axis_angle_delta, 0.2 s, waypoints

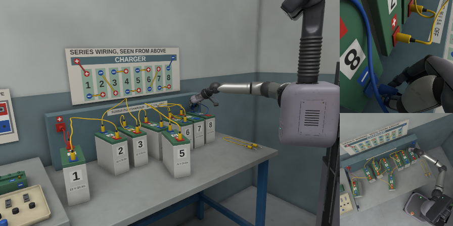R 572 -523 197, 41 -60 -68, 83 56 1, 3, tips 12 28 104, 14 50 106, 6 38 53, -9 36 47. Base. Camera 244 927 503, 31 -92 -22, -95 -31 -4

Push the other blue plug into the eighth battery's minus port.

position: 0.0 -0.1 -0.2; rotation: 0.66 0.75 0.00 1.7; gripper: 0.0; thumb: 0.0 0.2 -0.1; index: 0.0 -0.3 -0.1; middle: 0.0 0.0 0.0; ring: 0.0 0.0 0.0
base: 0.0 0.0 0.0
